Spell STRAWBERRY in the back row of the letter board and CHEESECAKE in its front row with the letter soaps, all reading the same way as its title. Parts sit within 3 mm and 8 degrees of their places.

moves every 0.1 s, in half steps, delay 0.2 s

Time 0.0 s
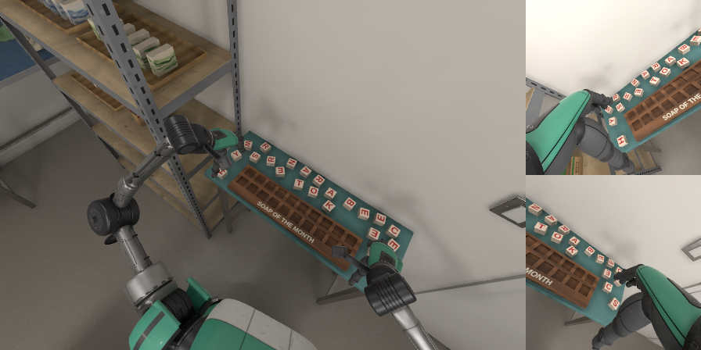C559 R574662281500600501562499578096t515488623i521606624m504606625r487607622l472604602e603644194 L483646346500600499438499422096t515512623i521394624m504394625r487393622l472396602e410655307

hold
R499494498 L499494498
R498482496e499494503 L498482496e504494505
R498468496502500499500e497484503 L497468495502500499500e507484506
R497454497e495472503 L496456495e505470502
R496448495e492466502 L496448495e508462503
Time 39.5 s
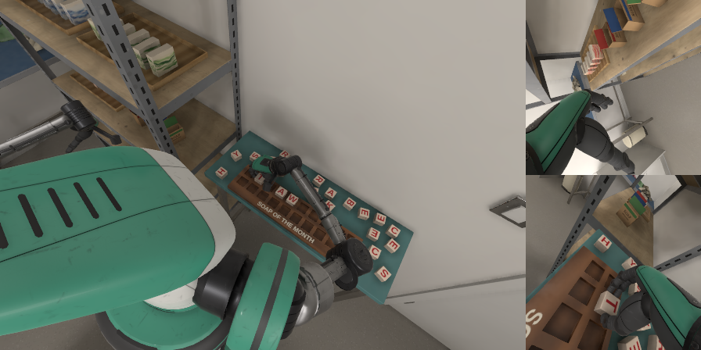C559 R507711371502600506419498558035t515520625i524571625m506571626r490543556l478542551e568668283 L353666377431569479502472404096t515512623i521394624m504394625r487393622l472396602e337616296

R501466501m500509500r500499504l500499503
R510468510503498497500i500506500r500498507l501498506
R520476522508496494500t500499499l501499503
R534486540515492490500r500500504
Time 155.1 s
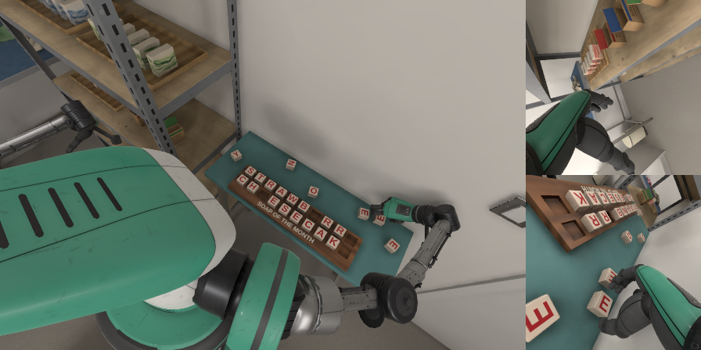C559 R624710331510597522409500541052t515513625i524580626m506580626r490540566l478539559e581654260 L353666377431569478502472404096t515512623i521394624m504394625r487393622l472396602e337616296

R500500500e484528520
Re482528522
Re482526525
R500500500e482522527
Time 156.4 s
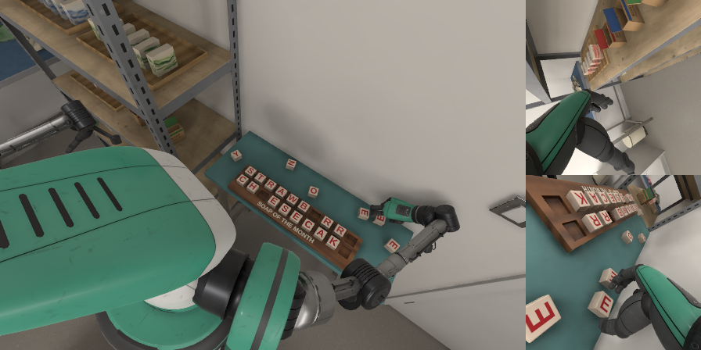C559 R624710331510597522409500542052t515513625i524580626m506580626r490540566l478539559e575665268 L353666377431569479502472404096t515512623i521394624m504394625r487393622l472396602e337616296

R500514500t500506499i500497500m500497499r500500499l501500499
R500516500t500501500i500499500m500499500r500501500l501500500
R500512500t500506499i500496499m500496499r500500499l500500499
R500506500t500499500i500500499m500501500r500500501l500500501
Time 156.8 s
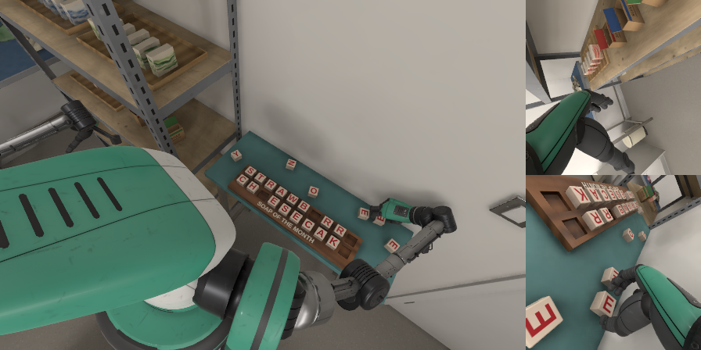C559 R623712332510597522410500543042t515518625i524575626m506575625r490540566l479539559e574666268 L353666377431569479502472404096t515512623i521394624m504394625r487393622l472396602e337616296

Ri500501500
hold
hold
Rt500503500i500498500m500498500
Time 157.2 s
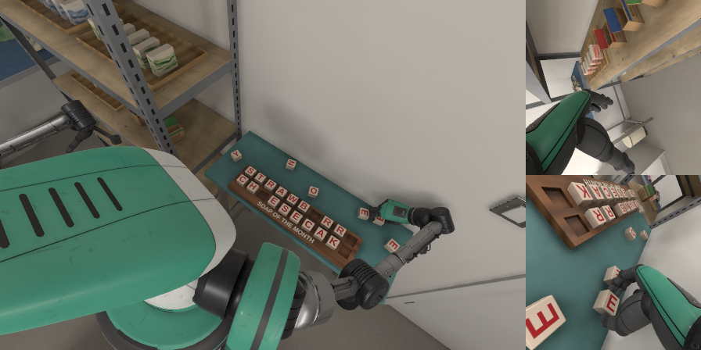C559 R623714332510597522410500543038t515521624i524573625m506573625r490540566l479539559e574666269 L353666377431569479502472404096t515512623i521394624m504394625r487393622l472396602e337616296

Rt500505500i500495500m500495500
hold
Rt500504500i500495500m500495500
Rt500503500i500499500m500499500
Rt501509498i500497499m500497499r500500498l500500498
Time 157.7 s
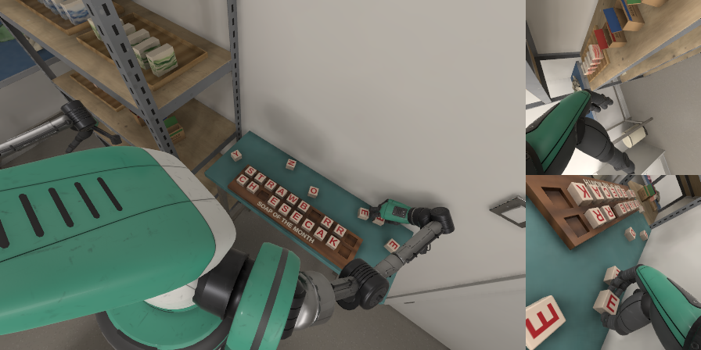C559 R623714332510597522410500543034t515522624i524571625m506571625r490540566l479539560e574666269 L353666377431569479502472404096t515512623i521394624m504394625r487393622l472396602e337616296

Rt501514497i499495499m500495498r500500497
Rt501515497m500494498l501500497
Rt501515497i499492499m500492498r500500497
Rr500500497l501501497
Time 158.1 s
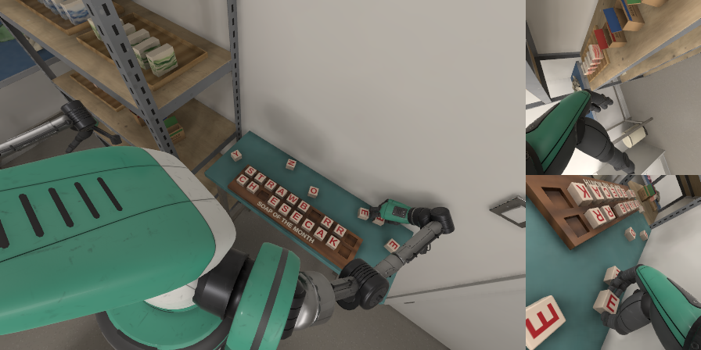C559 R623714332510597522410500543032t515524624i524571625m506571625r490540564l479539558e574666269 L353666377431569479502472404096t515512623i521394624m504394625r487393622l472396602e337616296

R500498500i499492498r500500497
R500488500r500500497l500500498
R500474500r500500497l500500498
R500458500
R497448500500502500500r500501497l500501498
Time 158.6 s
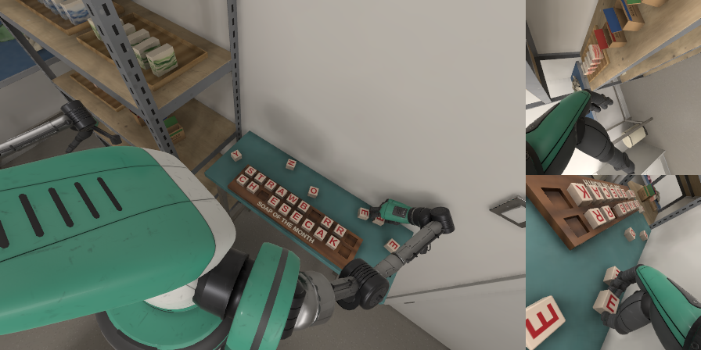C559 R623713332510597522410500543031t515524625i523570625m507570625r491540561l479540555e574666268 L353666377431569478502472404096t515512623i521394624m504394625r487393622l472396602e337616296

R489448500500508500500
R475458501500520500500
R455474501500534503500r499501499l500501499
R439486503500546503500
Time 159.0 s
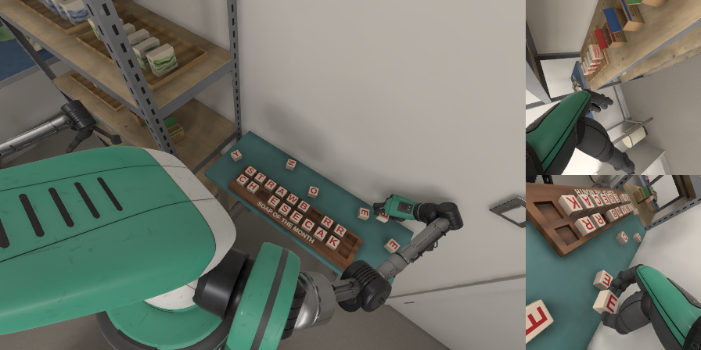C559 R623704332511597521411501545031t515524625i523570625m507570625r491541557l479541552e575666267 L353666377431569478502472404096t515512623i521394624m504394625r487393622l472396602e337616296

R428494504500554503500
R425498504501558501500r500502499l500500499
R425498504501558501500
R424500505501558501500e427556470
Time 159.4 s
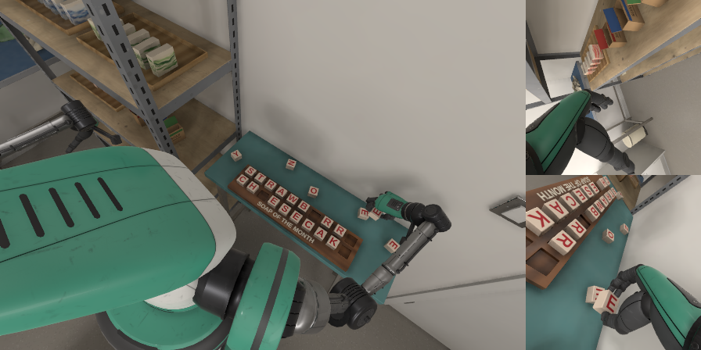C559 R612701332517597517428500569031t515524625i523570625m507570625r490541557l478542552e567678256 L353666377431569478502472404096t515512623i521394624m504394625r487393622l472396602e337616296

R424500505499558501500e426550477
R424500505499560501500
R424498505500558500500
R422500507501558501500
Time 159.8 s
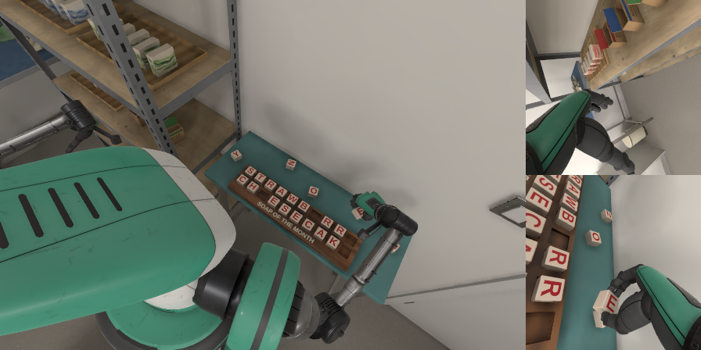C559 R598701333522597510457500591031t515524625i523570625m507570625r490543556l478542551e552690249 L353666377431569479502472404096t515512623i521394624m504394625r487393622l472396602e337616296

R424500505501558501500
R425500507499558501500
R427500505499558501500
R428500506499558501500e457514514
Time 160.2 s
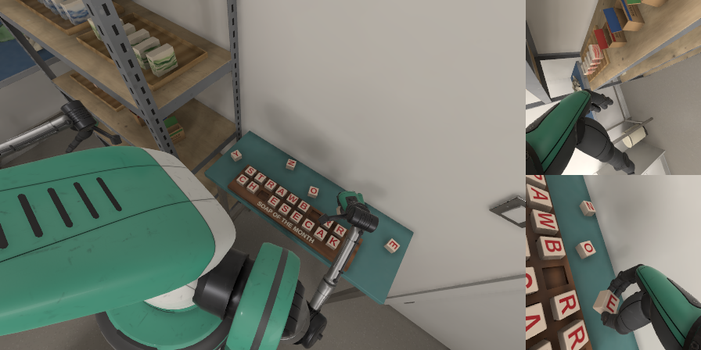C559 R581701333524597499503500600031t515524625i523570625m507570625r490543556l478542551e539696247 L353666377431569479502472404096t515512623i521394624m504394625r487393622l472396602e337616296

R432500505500556500500e475508512
R441502505500548500500e479506516
R456512503500536500500e479506511
R473522502500524500500e490502499
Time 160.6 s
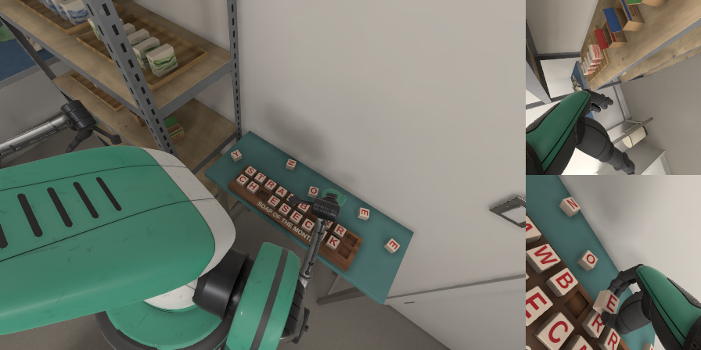C559 R566700334522597490543500590031t515524625i523570625m507570625r490543556l478542551e530699249 L353666377431569479502472404096t515512623i521394624m504394625r487393622l472396602e337616296

R486528500499512501500e500500489
R496526499
R500516500
R501510501
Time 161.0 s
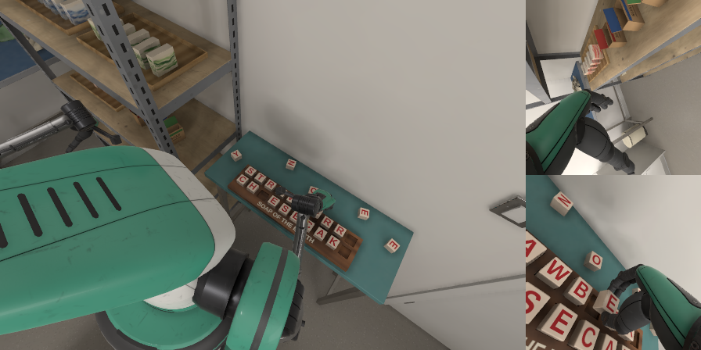C559 R560704334519597486559500581031t515524625i523570625m507570625r490543556l478542551e527700249 L353666377431569479502472404096t515512623i521394624m504394625r487393622l472396602e337616296

R500504500
hold
hold
Rt500515496i500494498
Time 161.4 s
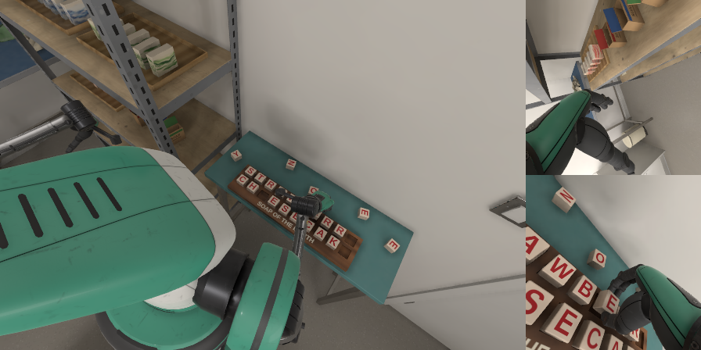C559 R560707334519597486559500581031t515524625i523570625m507570625r490543556l478542551e527700248 L353666377431569479502472404096t515512623i521394624m504394625r487393622l472396602e337616296

hold
R500500500500500497500
R500502497498500496500
R498504496497500494500
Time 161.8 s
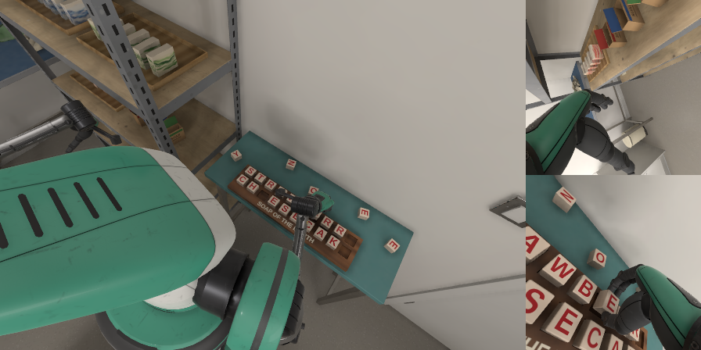C559 R560707334519597486559500581031t515524624i524570625m507570626r490543556l478542551e527700248 L353666377431569479502472404096t515512623i521394624m504394625r487393622l472396602e337616296

hold
R500508500
R500514500
R500516500
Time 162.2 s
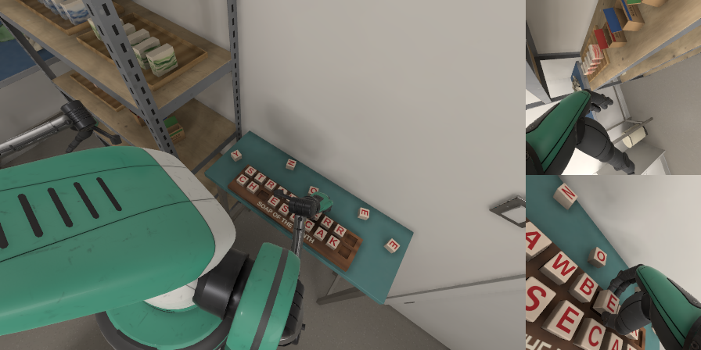C559 R560707334522596484559500581031t515524624i524570625m507570626r490543556l478542551e527699247 L353666377431569479502472404096t515512623i521394624m504394625r487393622l472396602e337616296

R501512499
R500506500
R500502500
hold
